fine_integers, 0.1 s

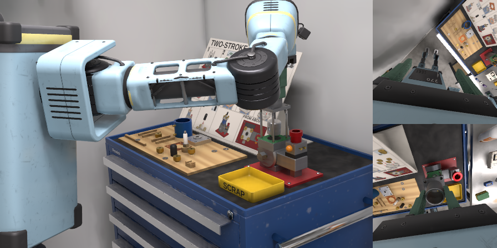R 365 -546 206, 1 0 -100, -56 -83 -1, 42. L 361 -11 478, 0 0 -100, 0 -100 0, 110. Base. Camera -997 -889 558, 88 37 -29, 37 -93 -6
36511,-54561,20557,-29997,9212,-105,4242,36079,-1056,47786,-31398,2,-65,11000,0,0,0

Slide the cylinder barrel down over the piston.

36511,-54561,20257,-29994,9216,-114,2997,36079,-1045,47787,-31400,2,-65,11000,5,5,0
